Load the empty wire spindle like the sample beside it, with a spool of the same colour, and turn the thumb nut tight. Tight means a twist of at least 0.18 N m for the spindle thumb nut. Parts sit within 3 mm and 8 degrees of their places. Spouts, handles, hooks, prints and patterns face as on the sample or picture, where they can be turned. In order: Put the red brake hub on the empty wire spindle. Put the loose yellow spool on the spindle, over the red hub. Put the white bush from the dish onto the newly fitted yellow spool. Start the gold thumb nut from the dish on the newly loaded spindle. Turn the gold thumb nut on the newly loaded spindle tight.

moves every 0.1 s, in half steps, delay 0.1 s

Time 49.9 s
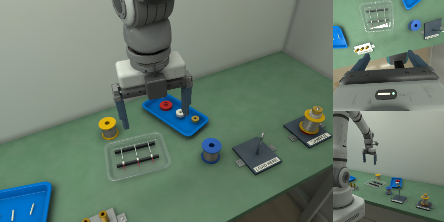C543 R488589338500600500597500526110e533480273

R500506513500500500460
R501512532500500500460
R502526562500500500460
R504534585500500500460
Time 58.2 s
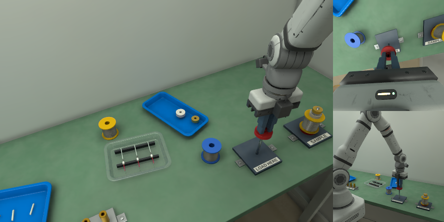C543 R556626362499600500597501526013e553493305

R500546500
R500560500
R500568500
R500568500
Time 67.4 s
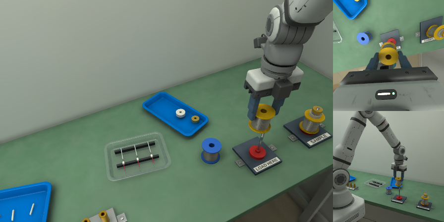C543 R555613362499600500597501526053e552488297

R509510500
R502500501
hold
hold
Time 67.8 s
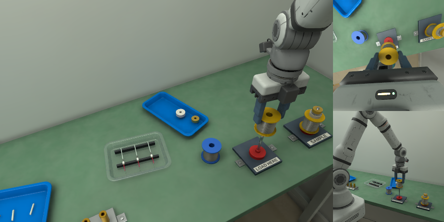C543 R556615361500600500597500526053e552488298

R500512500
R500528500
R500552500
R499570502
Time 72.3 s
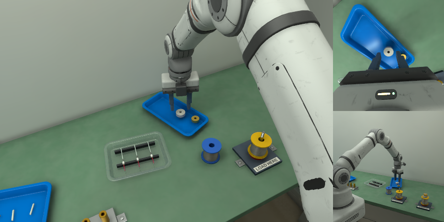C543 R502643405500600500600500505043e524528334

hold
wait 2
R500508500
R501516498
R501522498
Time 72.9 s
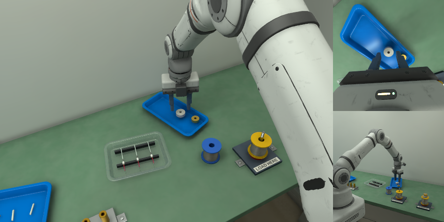C543 R502644406500600500600500505043e524528334

R501524498
R500522500
R500518500
R500510500
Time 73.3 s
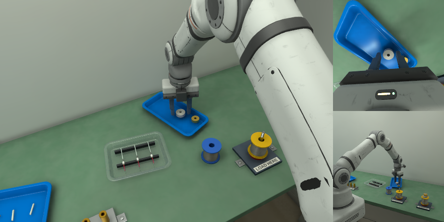C543 R502649405500600500600500505043e524531336

hold
hold
R500500500500500500482
hold
hold
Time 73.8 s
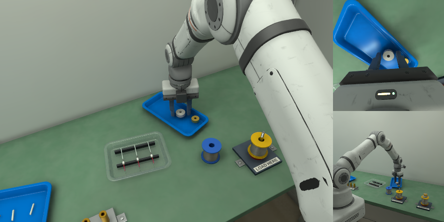C543 R502650405500600500600500505043e523532336

hold
hold
hold
R500492500500500500493
R500478500
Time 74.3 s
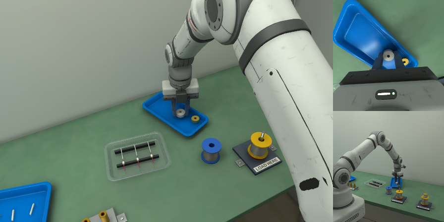C543 R502650405500600500600500505030e523532336

R505454496500498500504
R509426491500496500500
R525412477500492500500
R547416461500490500500
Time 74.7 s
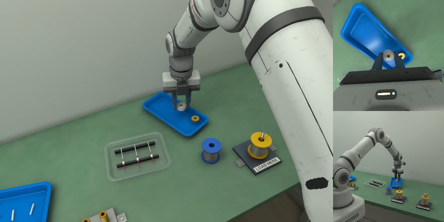C543 R504637404500600500600500508030e526523331

R569434445500490500500
R580452436498492499500
R586468429498492499500
R586474429498492499500
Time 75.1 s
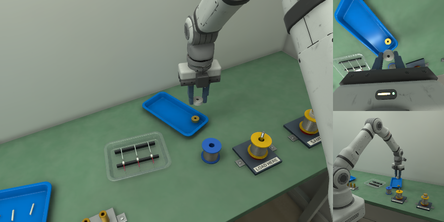C543 R519626391500600500599500514030e534507321

R587474428500490500500
R587474428500490500500
R587474428498492499500
R588474430498492499500
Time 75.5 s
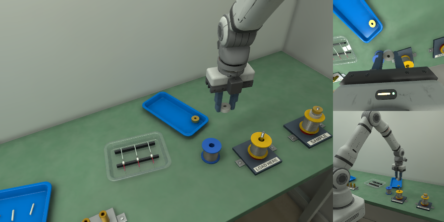C543 R537621377499600500598501521030e544497311

R585478431499492497500
R582486432499492497500
R566498446498494499500
R542510466500494500500
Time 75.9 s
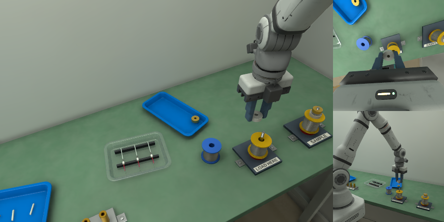C543 R553618364500600500597500526030e551490301

R522516484
R507514495
R501510498
R500508500
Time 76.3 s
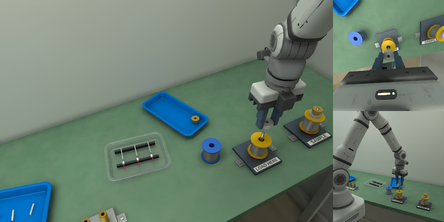C543 R556620362500600500596500528030e552490302

hold
hold
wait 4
R500508500
R498516499
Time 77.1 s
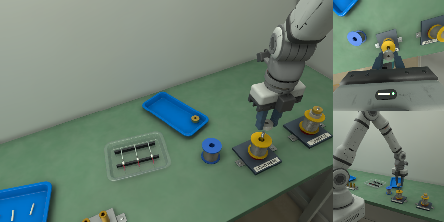C543 R556621362500600500596500528030e552491303

R498520499
R500520500500498500500
R500528500
R500538500
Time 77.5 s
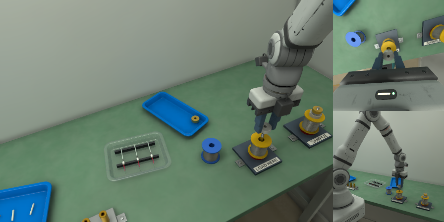C543 R556625362500600500596500528030e553493306

R500538500
R500532500
R500526500
R500522500
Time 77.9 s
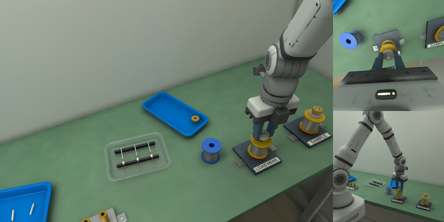C543 R556632362500600500596500528030e553496310

R500512500
hold
hold
R500504500500500500510
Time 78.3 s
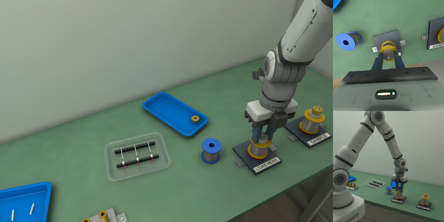C543 R556634362500600500596500528030e553497312

hold
hold
R500502500
R500494500
R500480500
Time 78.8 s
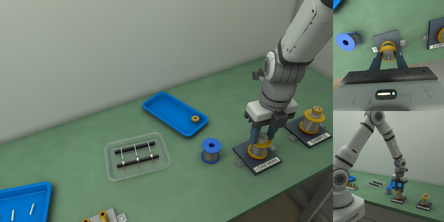C543 R556635362500600500596500528040e553497312

R500462500500498500500
R500448500500492500500
R496448503500482500500
R492456507500470500500
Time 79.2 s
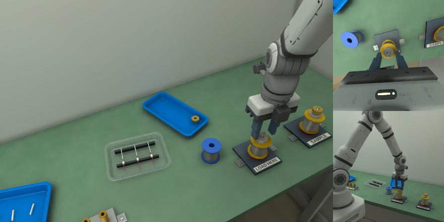C543 R556627362500600500595500532040e552493306

R485470512500462500500
R479480519500458500500
R474488525500458500492
R467496530500460500500
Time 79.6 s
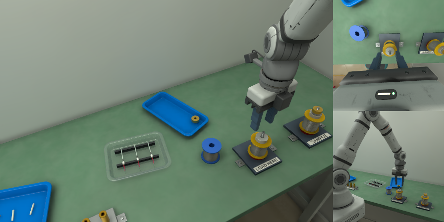C543 R552621365500600500583500556040e550492304

R460504534500460500500
R456510538500460500500
R457512541500460500500
R457514541500460500500
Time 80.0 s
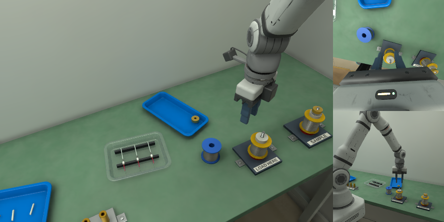C543 R545622371500600500567500574032e547494308

R458516539500460500500
R458516537500460500500
R457516536500460500500
R458514539502460501500
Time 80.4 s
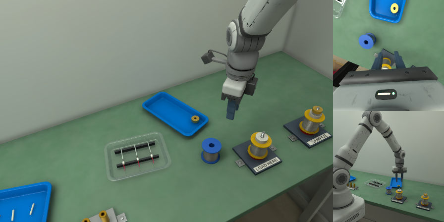C543 R537625379500600499543500590032e543499314

R458514539502460501500
R458514537500462500500
R457514536500460500500
R456516538500460500500
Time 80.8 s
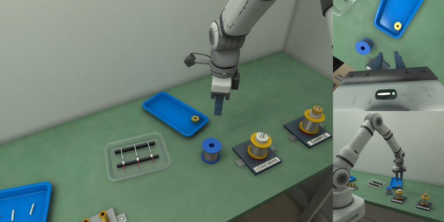C543 R528628386500600500517500599032e539505320

R460518538502460501500
R463522533502460501500
R468528528500460500500
R472532524500460500500
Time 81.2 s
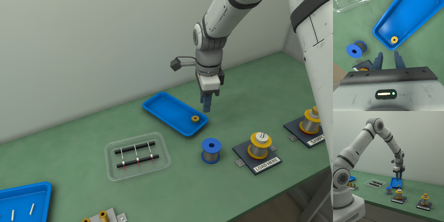C543 R519632394500600500484500599032e533513326

R478536520500460500500
R486538515502460501500
R490540511502464501500
R493536505500470500500
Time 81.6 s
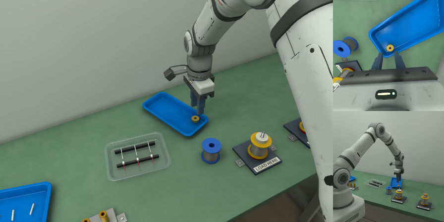C543 R515639398500600500461500592032e531519330

R497526501500478500500
R500514500
R500504500
R500500500
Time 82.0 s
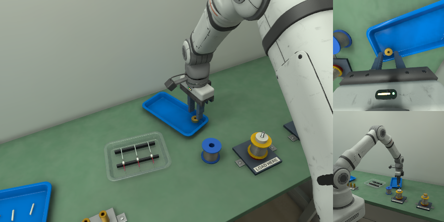C543 R514645399500600500446500584032e530522332

hold
hold
R500500500
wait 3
R500508500500498500500
R500516500
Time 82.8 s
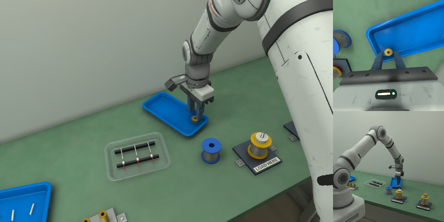C543 R514645399500600500446500584032e530523332

R500524500
R500524500
R500524500
R502518501
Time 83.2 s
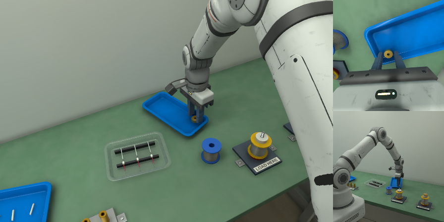C543 R514649399500600500446500584032e530525334

R501512498
hold
hold
R500498500500500500487
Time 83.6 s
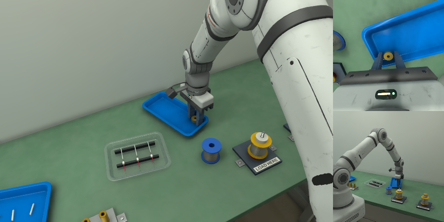C543 R514652399500600500446500584032e530527335

hold
hold
hold
R500498500
R500486500
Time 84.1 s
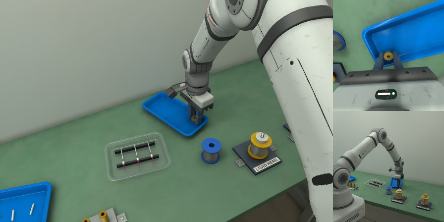C543 R514652399500600500446500584025e530527335

R501468498500498500492
R505440494500490500500
R513418489500480500500
R532410472500472500500
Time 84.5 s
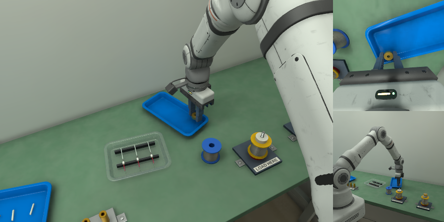C543 R515646398500600500444500583025e530523333

R551420452500468500500
R570440437500468500500
R576456431498468499500
R582468428498470499500
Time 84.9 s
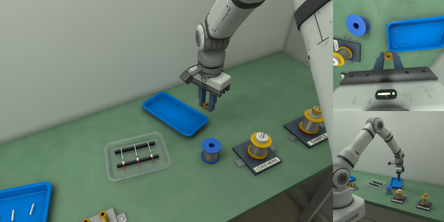C543 R526629388500600501426499567025e538505320

R582470428498470499500
R583470426500470500500
R580470427500472500500
R578476427499474497500
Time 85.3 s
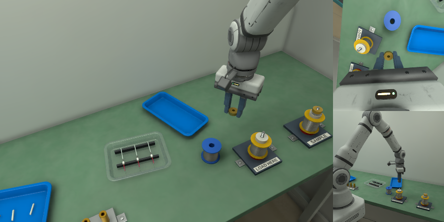C543 R540623376499600500415500552025e545497312

R571484435499474497500
R551500454498476499500
R529512474500480500500
R512518490500488500500
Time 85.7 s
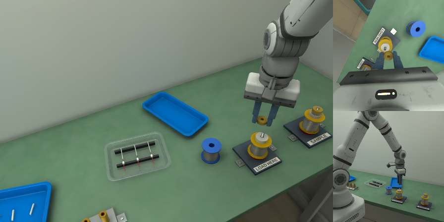C543 R554620363500600500407500536025e552491303

R504514497
R500508500
R500504500
hold
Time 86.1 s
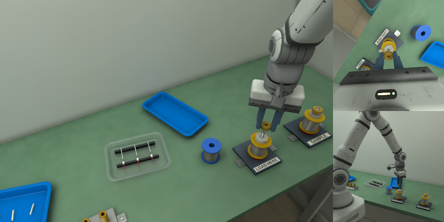C543 R556623362500600500405500531025e552492304

hold
R500500500
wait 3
R499502502
R499504502
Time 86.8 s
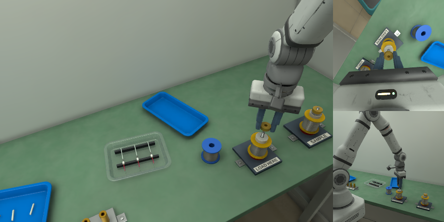C543 R556624362500600500405500531025e552492304

R499508502
R500510500
R500514500
R500516500
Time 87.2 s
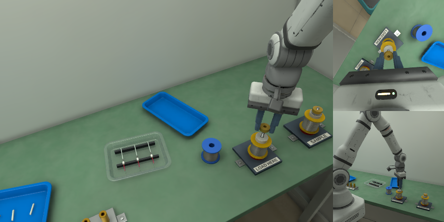C543 R556625362500600500405500531025e552492305

R500518500
R500518500
R500518500
R500514500
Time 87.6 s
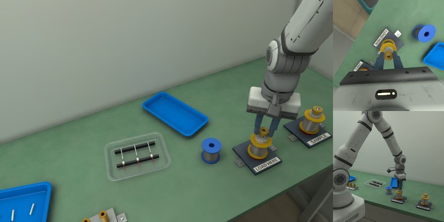C543 R556629362500600500405500531025e553494308

R499508502
hold
hold
R499508502500546500500
R499508502500592500500
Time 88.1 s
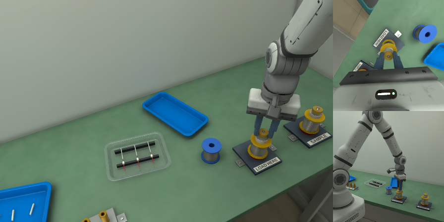C543 R556630362500600500405500531025e553495309

R499508502500618500500
R499508502500620500500
R499508502500620500500
R499508502500620500500
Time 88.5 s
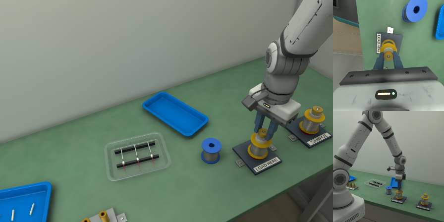C543 R556630362500600500457500590025e553495309

R499506502500620500500
R499506502500620500500
R499506502500620500500
R499506502502622501500
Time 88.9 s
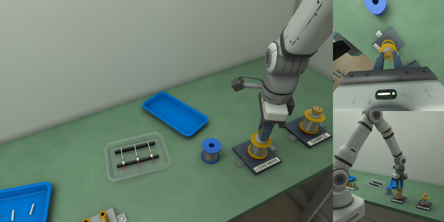C543 R556630362500600500528500596025e553495309

R499506502502622501500
R499506502500620500500
R499506502500620500500
R499506502502620501500
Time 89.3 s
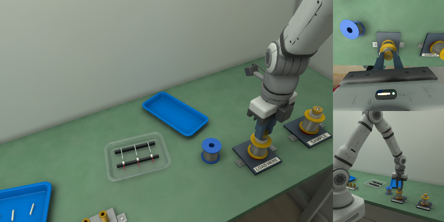C543 R556630362500600500594500535025e553495309

R499506502502620501500
R499506502502620501500
R497506501502622501500
R497506501502622501500
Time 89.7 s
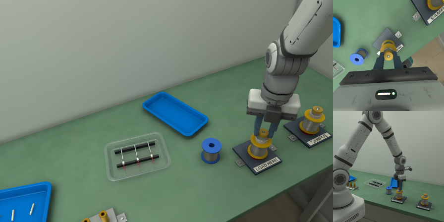C543 R556630362500600500589500454025e553495309

R497506501502620501500
R497506501502620501500
R497506501502620501500
R497506501502620501500
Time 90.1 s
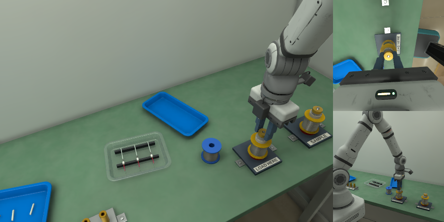C543 R556630362500600500525500403025e553495309

R497506501502620501500
R497506501502622501500
R497506501502622501500
R499506502502620501500
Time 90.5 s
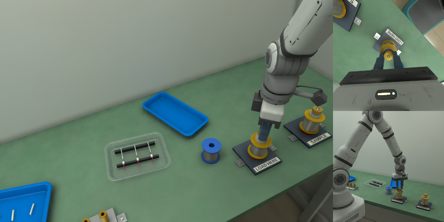C543 R556630362500600500454500411025e553495309

R499506502502620501500
R499506502500614500510
R499506502500574500509
R499506502503532499500
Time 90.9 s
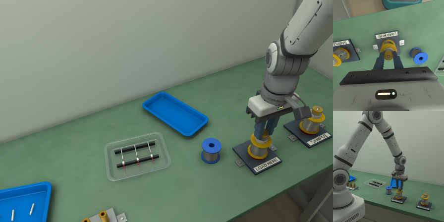C543 R556630362500600499404500473025e553495309

hold
R500500500500494500500
R500498500500454500500
R500498500500412500500
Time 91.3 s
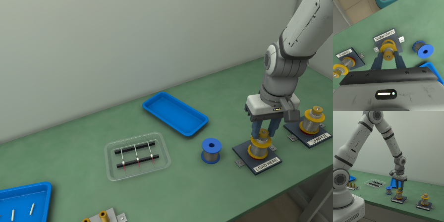C543 R556631362500600500401500485034e553495309

R498500499500388500500
R501498498500382500500
R500500500500382500500
R500498500500382500500
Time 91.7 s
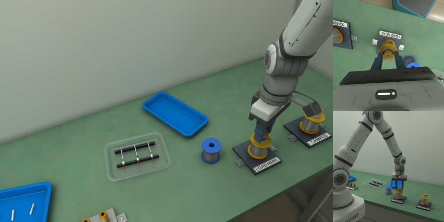C543 R556631362500600500442500419034e553495309

R500500500500382500500
R500498500500382500500
R500500500501382498500
R500498500501382498500
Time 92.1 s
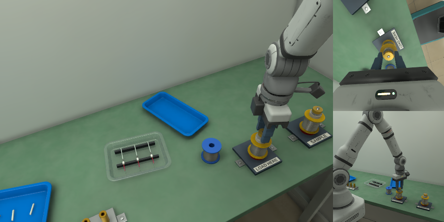C543 R556630362500600500510500400034e553495309

R500500500500382500500
R500500500498382499500
R500500500500382500500
R500498500500382500500
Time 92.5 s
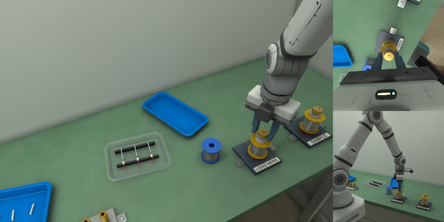C543 R556630362500600500580500440034e553495309

R501498498500384500500
R500500500501382498500
R500500500501382498500
R500500500500382500500
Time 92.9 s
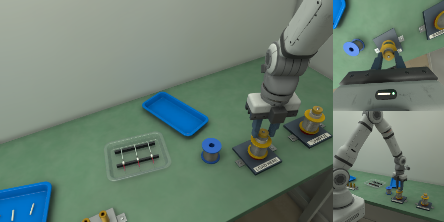C543 R556630362500600500596500527034e553495309

R500498500498382499500
R500498500500382500500
R500498500500382500500
R501500498500384500500
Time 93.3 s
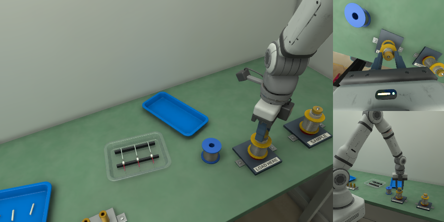C543 R556630362500600500554500584034e553495309

R500500500501382498500
R500500500501382498500
R500498500500382500500
R500500500500384500500
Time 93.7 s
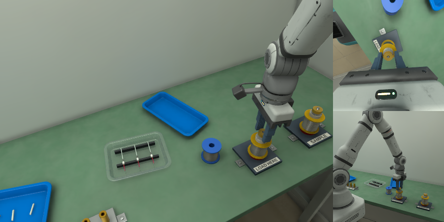C543 R556630362500600500466500594034e553495309

R500500500500382500500
R500500500500390500500
R500498500500428500500
R500500500500470500500
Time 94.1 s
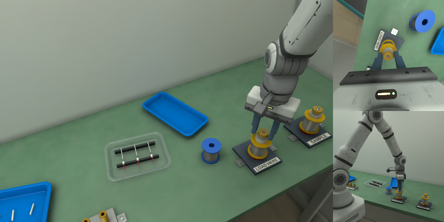C543 R556630362500600500413500549034e553495309

hold
R500500500500500500486
hold
hold
